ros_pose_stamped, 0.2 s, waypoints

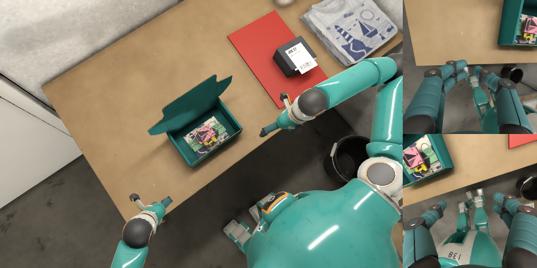R 331 -182 177, 6 14 -99, -33 -93 -15, 86, tips 0 -52 145, 12 51 147, -12 50 147. L 381 271 151, 18 -25 -95, -6 -97 24, 10, tips 0 14 145, 12 -13 147, -12 -12 147. Base. Camera 289 176 1112, 19 -16 -97, -62 -78 0
right_pose: {position: {x: 0.3314, y: -0.1817, z: 0.1771}, orientation: {x: -0.983, y: 0.168, z: -0.016, w: 0.072}}
right_gripper: {position: 0.0855}
right_thumb: {thumb_x: 0.0000, thumb_y: -0.0522, thumb_z: 0.1454}
right_index: {index_x: 0.0115, index_y: 0.0506, index_z: 0.1467}
right_middle: {middle_x: -0.0115, middle_y: 0.0502, middle_z: 0.1465}
left_pose: {position: {x: 0.3807, y: 0.2709, z: 0.1506}, orientation: {x: 0.988, y: -0.018, z: 0.091, w: 0.124}}
left_gripper: {position: 0.0097}
left_thumb: {thumb_x: 0.0000, thumb_y: 0.0139, thumb_z: 0.1455}
left_index: {index_x: 0.0115, index_y: -0.0133, index_z: 0.1466}
left_middle: {middle_x: -0.0115, middle_y: -0.0125, middle_z: 0.1467}
base: {forward: 0.0000, left: 0.0000, turn_left: 0.000}

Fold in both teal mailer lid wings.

right_pose: {position: {x: 0.3329, y: -0.1824, z: 0.1764}, orientation: {x: -0.983, y: 0.168, z: -0.015, w: 0.072}}
right_gripper: {position: 0.0856}
right_thumb: {thumb_x: 0.0000, thumb_y: -0.0524, thumb_z: 0.1454}
right_index: {index_x: 0.0115, index_y: 0.0510, index_z: 0.1467}
right_middle: {middle_x: -0.0115, middle_y: 0.0506, middle_z: 0.1465}
left_pose: {position: {x: 0.3821, y: 0.2701, z: 0.1504}, orientation: {x: 0.988, y: -0.017, z: 0.091, w: 0.124}}
left_gripper: {position: 0.0099}
left_thumb: {thumb_x: 0.0000, thumb_y: 0.0141, thumb_z: 0.1455}
left_index: {index_x: 0.0115, index_y: -0.0137, index_z: 0.1467}
left_middle: {middle_x: -0.0115, middle_y: -0.0127, middle_z: 0.1468}
base: {forward: -0.0104, left: 0.0111, turn_left: -0.050}
